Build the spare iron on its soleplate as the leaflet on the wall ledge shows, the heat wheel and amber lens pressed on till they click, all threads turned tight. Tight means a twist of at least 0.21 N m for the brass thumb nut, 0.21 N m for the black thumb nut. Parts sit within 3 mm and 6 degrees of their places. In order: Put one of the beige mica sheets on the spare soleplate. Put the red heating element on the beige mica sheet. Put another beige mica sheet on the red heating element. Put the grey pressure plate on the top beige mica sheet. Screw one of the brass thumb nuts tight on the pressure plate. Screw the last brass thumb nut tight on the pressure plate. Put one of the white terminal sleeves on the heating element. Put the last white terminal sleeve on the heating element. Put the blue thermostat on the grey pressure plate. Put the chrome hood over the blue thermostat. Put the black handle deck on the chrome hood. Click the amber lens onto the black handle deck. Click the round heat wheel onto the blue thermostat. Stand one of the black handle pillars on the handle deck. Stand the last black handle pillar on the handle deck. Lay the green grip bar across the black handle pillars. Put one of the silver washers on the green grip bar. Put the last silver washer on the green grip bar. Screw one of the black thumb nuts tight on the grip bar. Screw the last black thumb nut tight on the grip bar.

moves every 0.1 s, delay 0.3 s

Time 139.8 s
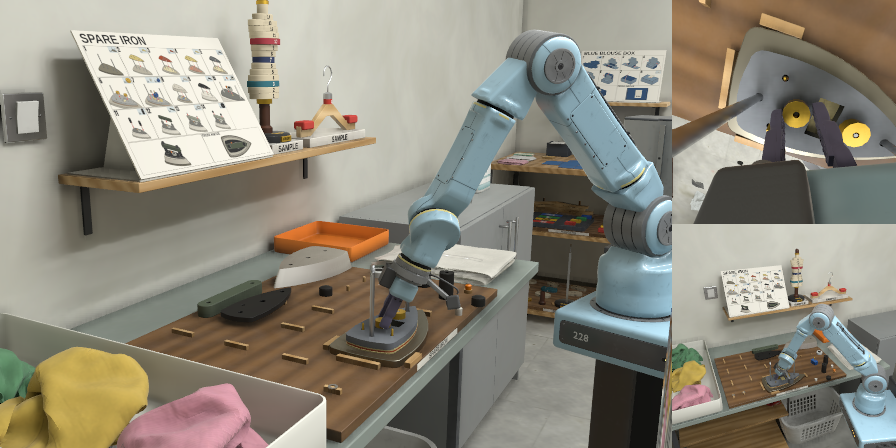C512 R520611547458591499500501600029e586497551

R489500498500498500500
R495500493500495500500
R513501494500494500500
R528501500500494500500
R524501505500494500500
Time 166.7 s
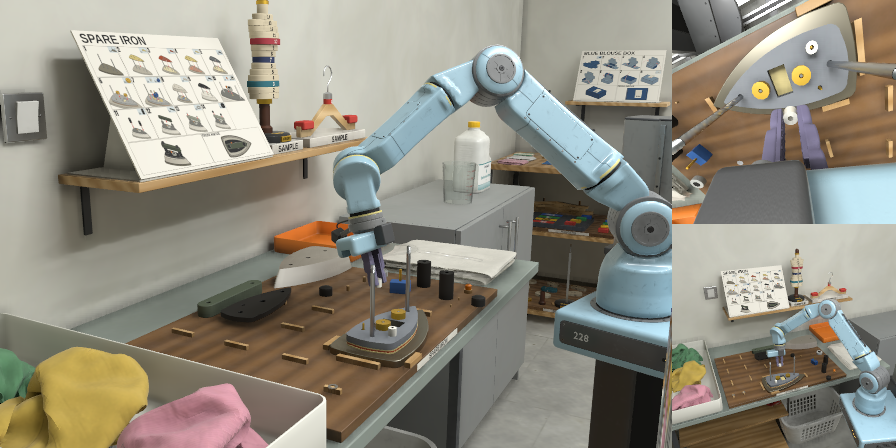C512 R518598558521596484439500420013e574504592

R497505497
hold
hold
hold
hold
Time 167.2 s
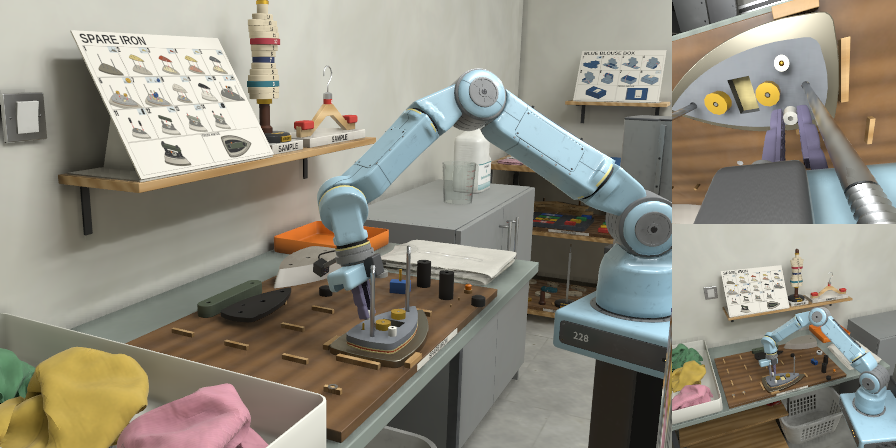C512 R514607550523597487450500413013e564515585

hold
R499500501
R497501502
R496502503
R496503503
R498504502
R499505500
R500506500
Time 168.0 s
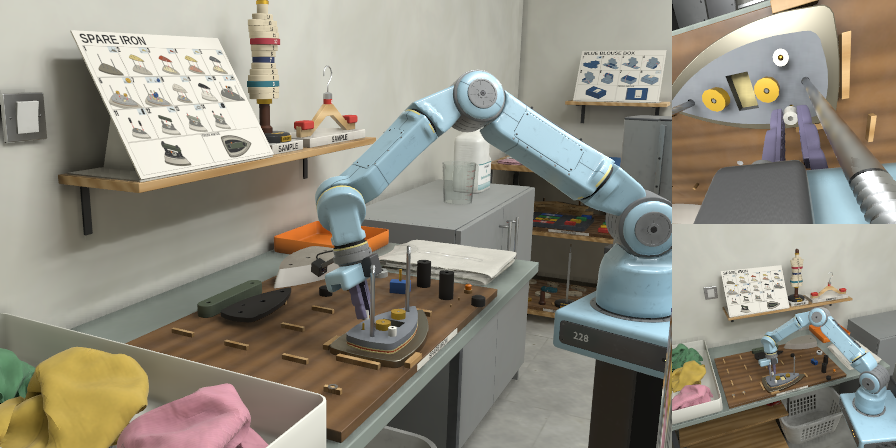C512 R513607550523597487450500413013e564515585

R500506500
R500506500
R500505500
R500505500
R500504500
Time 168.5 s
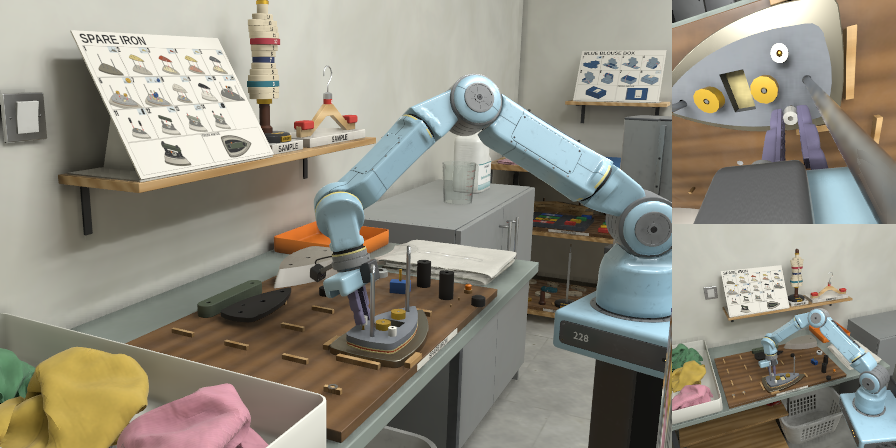C512 R512610551523596487450500413013e563517586

R500503500
hold
hold
hold
hold
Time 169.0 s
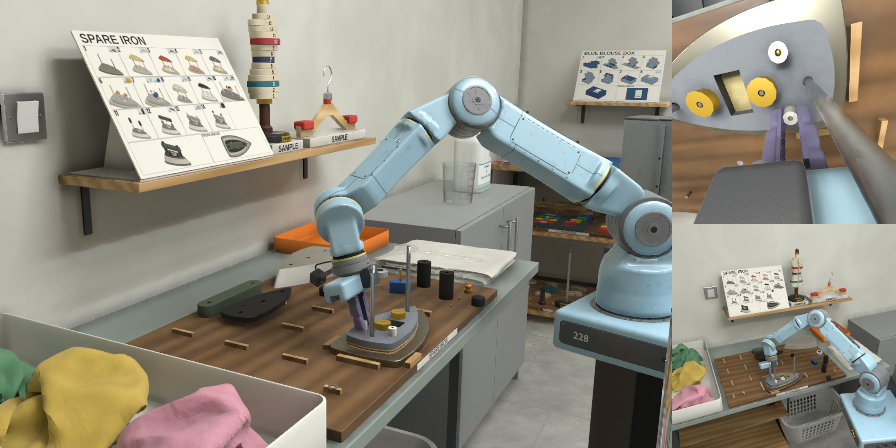C512 R512613551523597487450500413013e562518586

R500500500500500500510
R500500500500500500507
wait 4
R501487500
R503475507500502501500
R510475536502512503500
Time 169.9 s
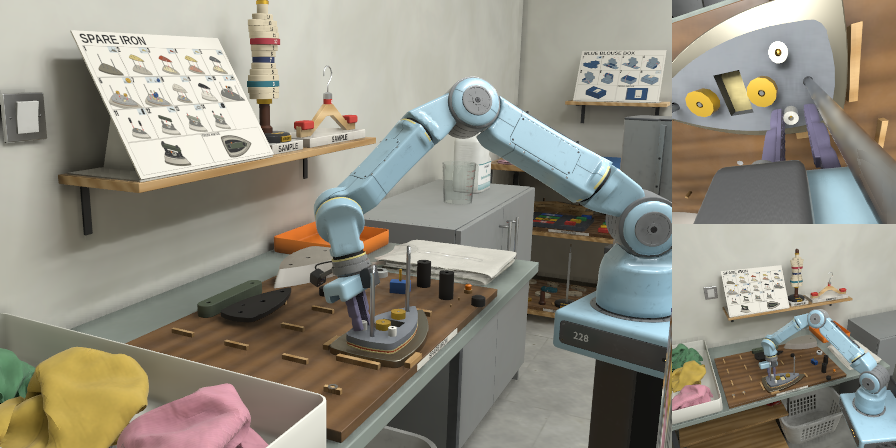C512 R512613551523597487450500413020e562518586

R517484565504522505530
R517493572506528506500
R513500567507531506500
R510506561508531505500
R513508561509531505500
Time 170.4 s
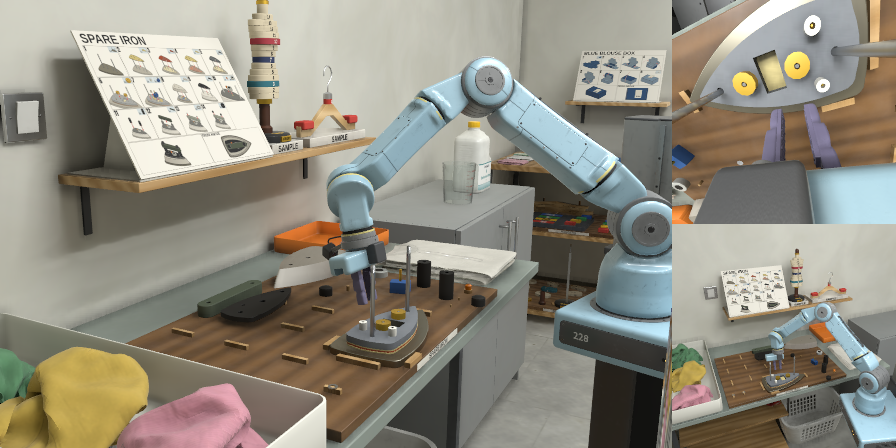C512 R515604561518597487440500420021e571507593

R521508559510532504500
R528509555510532502500
R532510552511532501500
R534510550510530500500
R528510543508525499500
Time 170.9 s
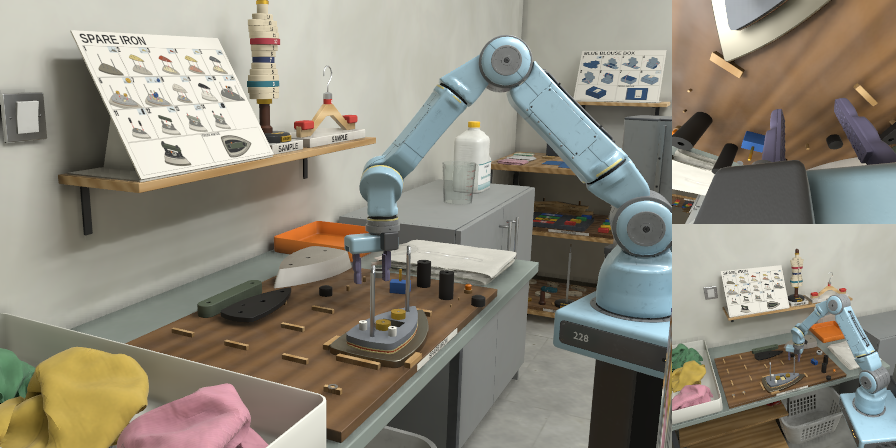C512 R525606600501600497404500473050e582497601

R518509533506518499500
R509506519504509499500
R503502506502502499500
hold
hold
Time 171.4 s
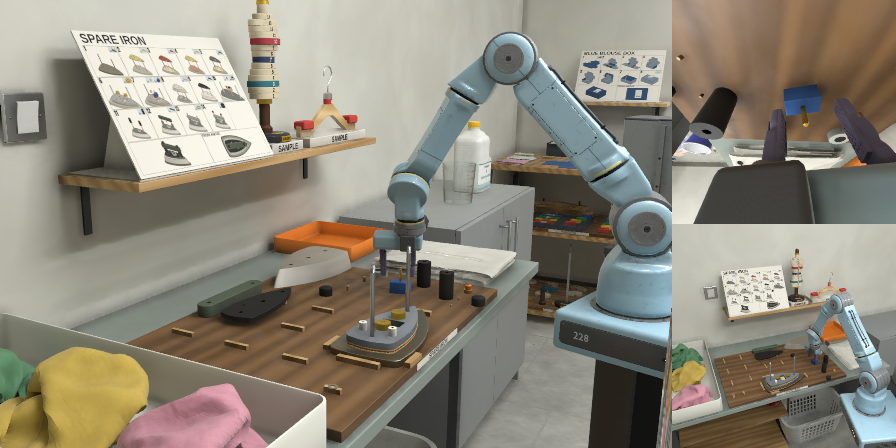C512 R541611624503599511403500523050e585495601

hold
hold
hold
R500506500
R499512500
R499514500
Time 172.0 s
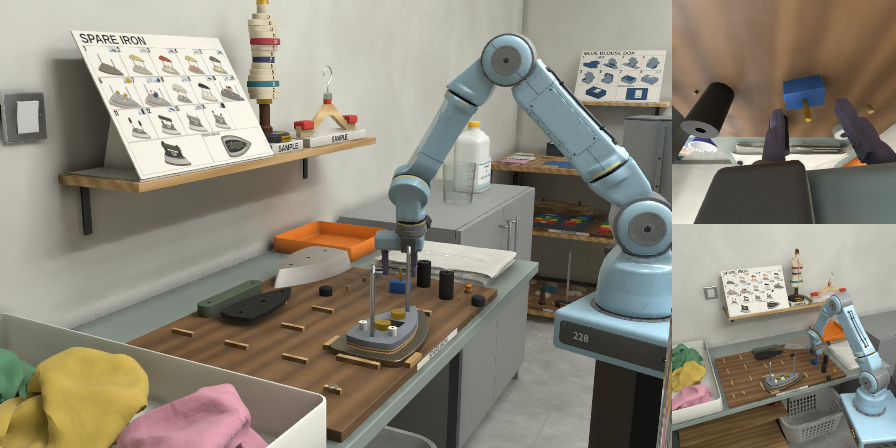C512 R542612626504599513403500525050e584496600

R500513500
R500509500
R500504500500500501488
R499501500
hold
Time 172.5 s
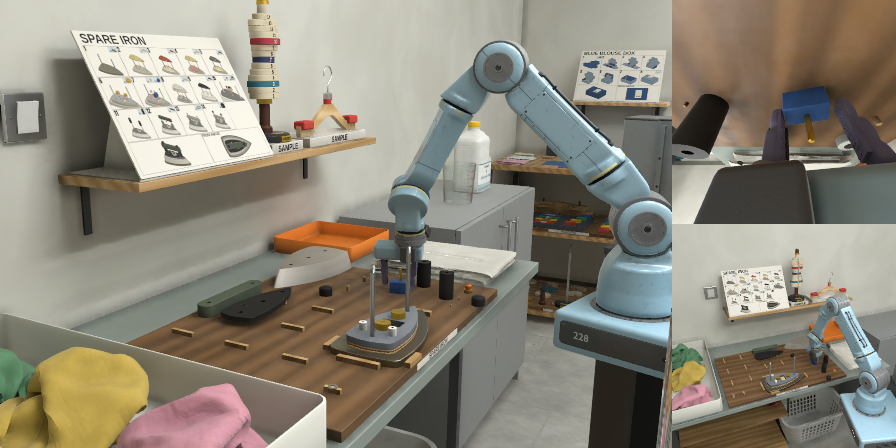C512 R541618626504599513403501525050e581499601

hold
hold
R500501500500500500493
R500501500500499500504
hold
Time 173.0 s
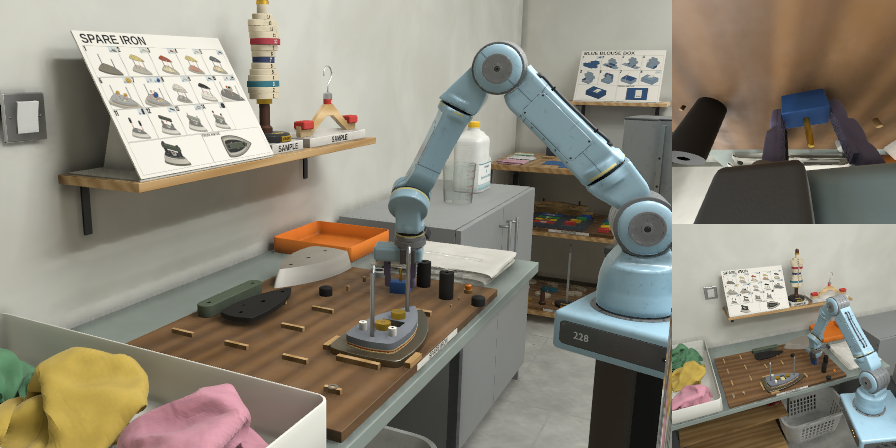C512 R541618626503599513403500525043e580500601

hold
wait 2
R500486500
R499471496500501500500e515484489
R493465475500503500500e515481475
R486466451500504499500e512484466
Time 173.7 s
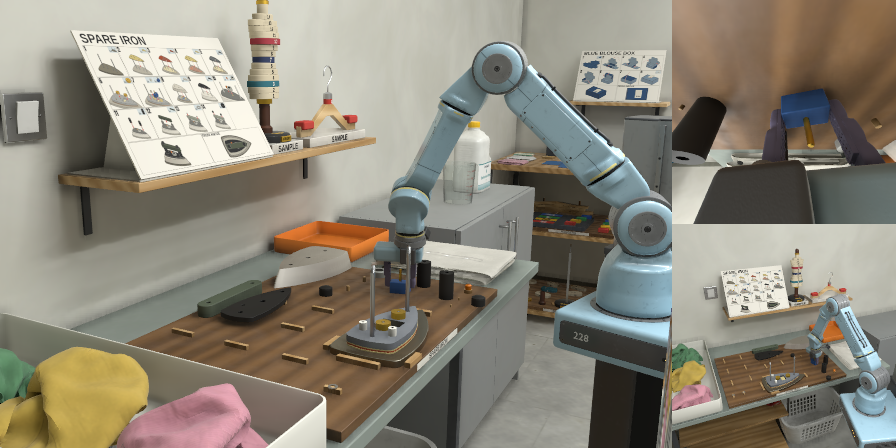C512 R541618626503599513403500524043e580500601

R481472445501504499500
R479477447500505500500
R477483450500505500500
R477485449500505500500
R480488447500505500500
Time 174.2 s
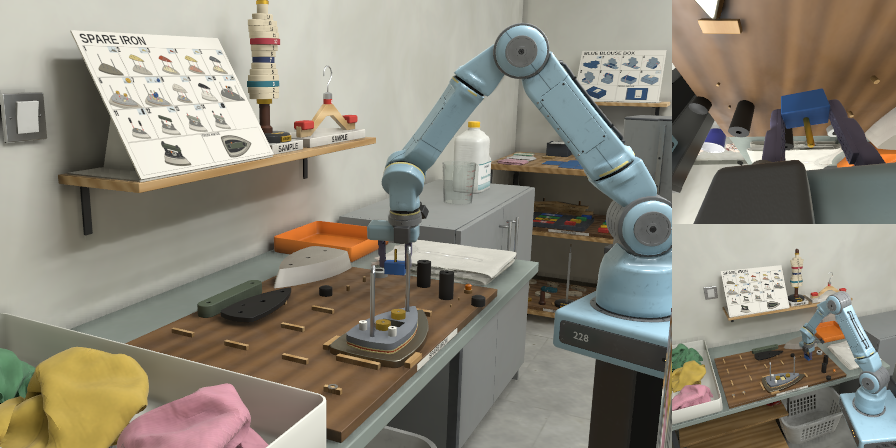C512 R537603612504599513404500529043e587491588

R484491446500506500500
R493498445500506500500
R503505444500506500500
R512514449500506500500
R515521455500505500500
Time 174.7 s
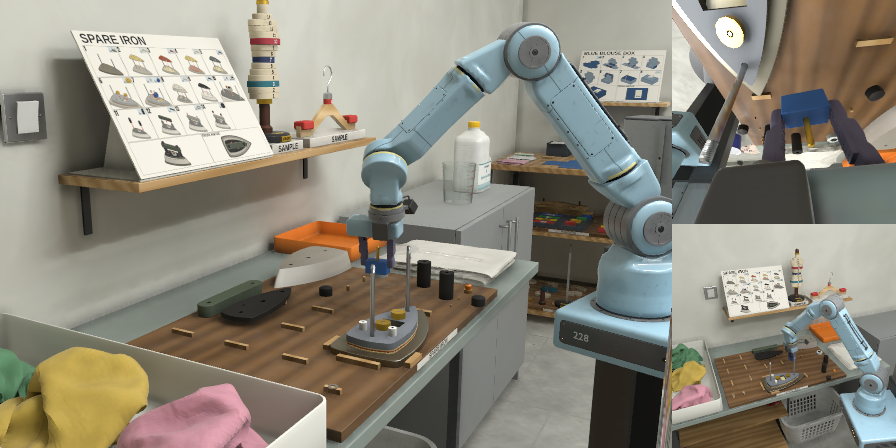C512 R525594584505599513408500538043e585493573

R511527471500504500500
R505529485499504500500
R501518496
R500505499
hold
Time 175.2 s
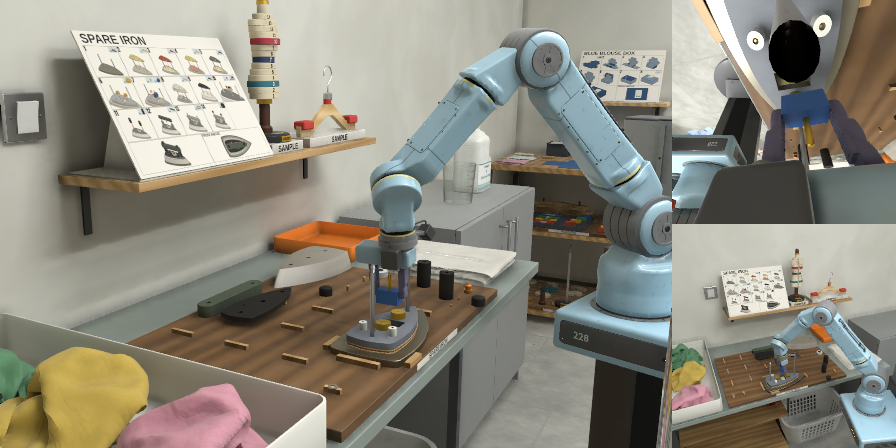C512 R529603556506599513412500548043e584496559

hold
R500500501
hold
hold
hold
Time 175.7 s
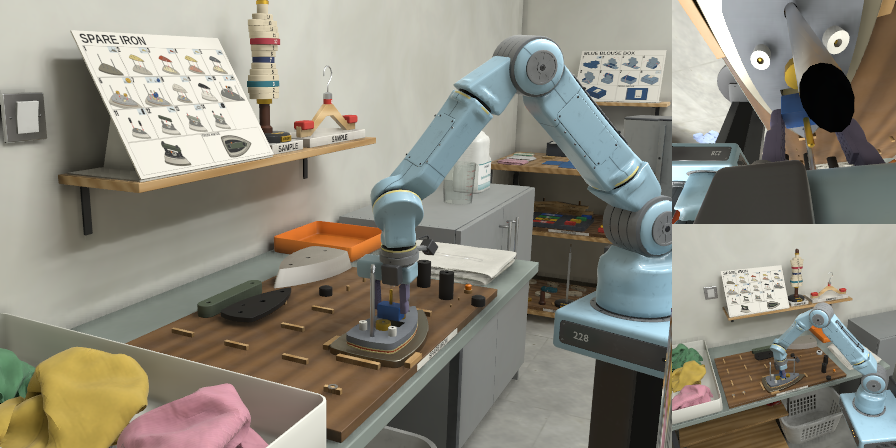C512 R529607554507599511413500550043e581499558

R500501500
R500503501501501500500
R501505501
R501506500
R500506500
R500506500
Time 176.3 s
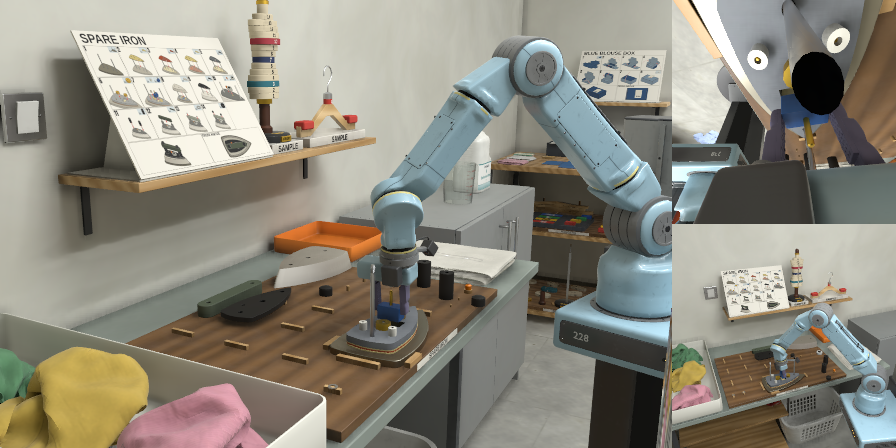C512 R529608555507599512414500551043e581499558

R500505500
R500505500
R500506500
R500505500
hold
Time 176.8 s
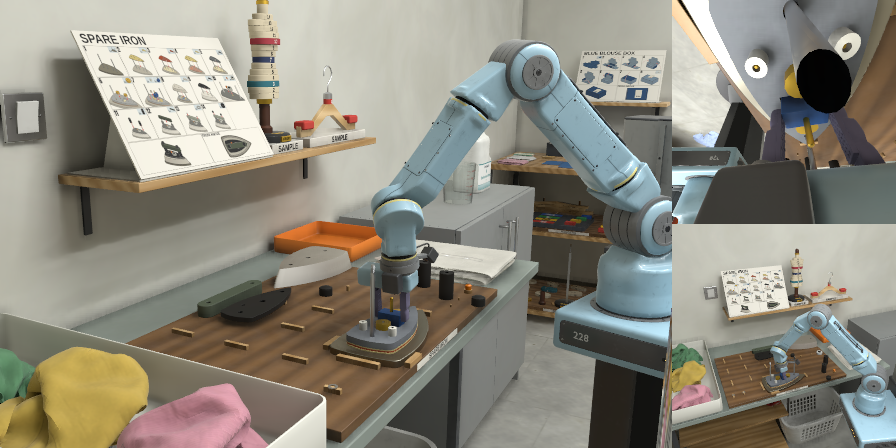C512 R529611555507599512414500551043e580501558

hold
hold
R500501500500500500510
R500501500500500500508
hold
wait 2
